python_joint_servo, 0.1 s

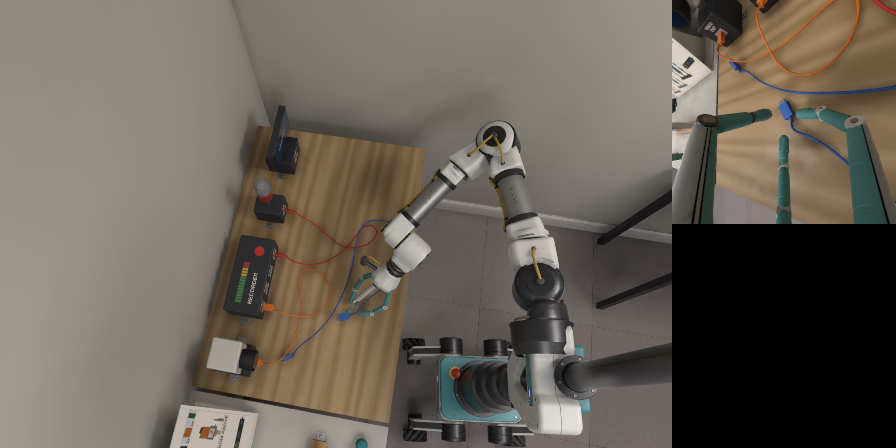R joints 82 85 -104 127 -117 27 13, 468 -205 49, 54 44 -72, -56 -45 -69, 40, tips 0 -26 200, 23 13 200, -22 13 199. Torso joints 313. Camera 454 59 1619, 5 -32 -95, -100 -4 -4
arm.servo_j([1.430, 1.482, -1.816, 2.212, -2.039, 0.470, 0.228])
arm.gripper.move(0.040)
arm.move_thumb(0.000, -0.026, 0.200)
arm.move_index(0.023, 0.013, 0.200)
arm.move_middle(-0.022, 0.013, 0.199)
torso.move(0.313)

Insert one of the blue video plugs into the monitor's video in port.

arm.servo_j([1.426, 1.476, -1.806, 2.228, -2.097, 0.488, 0.308])
arm.gripper.move(0.034)
arm.move_thumb(0.000, -0.022, 0.200)
arm.move_index(0.019, 0.011, 0.200)
arm.move_middle(-0.020, 0.011, 0.200)
